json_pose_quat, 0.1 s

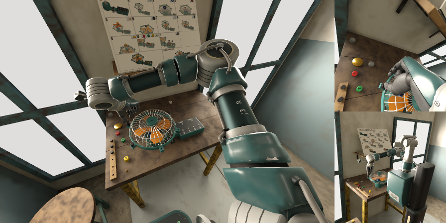R 482 9 137, -1 0 -100, 87 -50 -1, 10, tips 15 29 125, 15 64 126, 7 43 74, -10 40 66, -21 39 60. Base. Head -21 43. Camera 70 -31 498, 71 -26 -66, -36 -93 -2
{"arm": {"position": [0.482, 0.009, 0.137], "rotation": [0.002, -0.865, -0.502, 0.003], "gripper": 0.010, "thumb": [0.015, 0.029, 0.125], "index": [0.015, 0.064, 0.126], "middle": [0.007, 0.043, 0.074], "ring": [-0.010, 0.040, 0.066], "little": [-0.021, 0.039, 0.060]}, "base": [0.000, 0.000, 0.000], "head": [-0.364, 0.759]}

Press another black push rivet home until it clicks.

{"arm": {"position": [0.481, 0.010, 0.139], "rotation": [-0.002, -0.865, -0.502, 0.001], "gripper": 0.011, "thumb": [0.016, 0.028, 0.125], "index": [0.015, 0.063, 0.126], "middle": [0.006, 0.043, 0.073], "little": [-0.022, 0.039, 0.059]}}
